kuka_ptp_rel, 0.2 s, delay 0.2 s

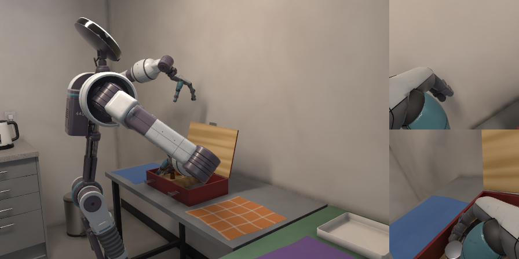R joints 54 48 -88 126 55 -26 55, 341 86 914, -48 58 -66, 79 61 -4, 30, tips 21 32 153, 29 80 154, 6 85 154. L joints 108 65 -80 122 70 -87 63, 607 276 1306, 0 0 -100, -99 -12 0, 119, tips 22 14 152, 30 -130 154, 6 -130 154. Torso joints 561. Base. Camera -338 -1608 1493, 47 87 -18, 88 -48 -3

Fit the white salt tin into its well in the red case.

R: PTP_REL {A1 -0.20, A2 -0.10, A3 -0.12, A4 -0.34, A5 -0.02, A6 0.26, A7 -0.27}
R: GRIP(15.6)
